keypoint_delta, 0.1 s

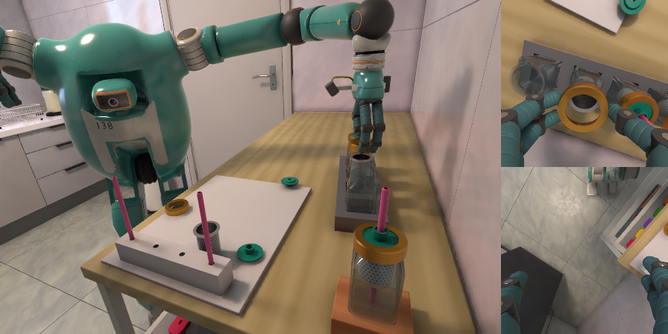R -506 34 474, 0 100 0, 97 0 25, 126, tips 0 -75 146, 12 74 147, -12 74 147. L 231 189 564, 0 100 0, 9 0 100, 48, tips 0 33 145, 12 -33 146, -12 -33 146. Base. Camera 337, -3 38 93, 100 8 0

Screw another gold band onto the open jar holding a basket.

R500500500 L500501501499500484501500514t500473491i500522494m500522494
